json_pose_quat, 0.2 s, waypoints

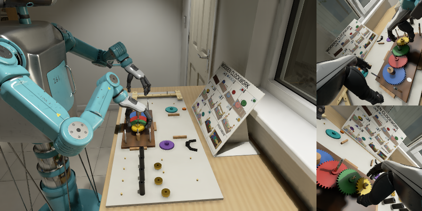R 439 -69 72, 0 0 -100, 99 -17 1, 62, tips 15 8 125, 24 85 126, 7 85 125. L 436 152 135, 0 0 -100, -91 42 0, 80, tips 15 1 124, 24 -94 125, 6 -94 125. Base. Camera 480 -863 564, 5 89 -45, 100 -6 -1
{"right": {"position": [0.439, -0.069, 0.072], "rotation": [0.003, 0.765, 0.644, 0.001], "gripper": 0.062, "thumb": [0.015, 0.008, 0.125], "index": [0.024, 0.085, 0.126], "middle": [0.007, 0.085, 0.125]}, "left": {"position": [0.436, 0.152, 0.135], "rotation": [0.001, 0.539, -0.842, -0.001], "gripper": 0.080, "thumb": [0.015, 0.001, 0.124], "index": [0.024, -0.094, 0.125], "middle": [0.006, -0.094, 0.125]}, "base": [0.000, 0.000, 0.000]}

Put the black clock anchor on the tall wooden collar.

{"right": {"position": [0.445, -0.071, 0.098], "rotation": [0.003, 0.757, 0.653, 0.001], "middle": [0.007, 0.085, 0.126]}, "left": {"middle": [0.006, -0.095, 0.125]}}
